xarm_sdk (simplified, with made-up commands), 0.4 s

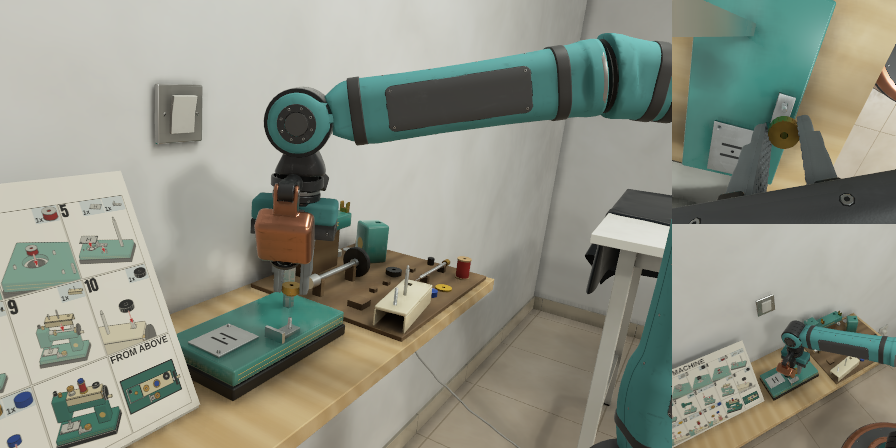R 484 315 114, 0 0 -100, -81 -58 0, 25. Base. Camera -19 846 405, 61 -75 -27, -76 -65 7
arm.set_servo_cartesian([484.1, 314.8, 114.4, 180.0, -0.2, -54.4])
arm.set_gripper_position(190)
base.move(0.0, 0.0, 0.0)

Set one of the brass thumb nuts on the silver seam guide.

arm.set_servo_cartesian([483.8, 313.0, 105.0, 180.0, -0.2, -54.4])
arm.set_gripper_position(105)
base.move(0.0, 0.1, 0.0)
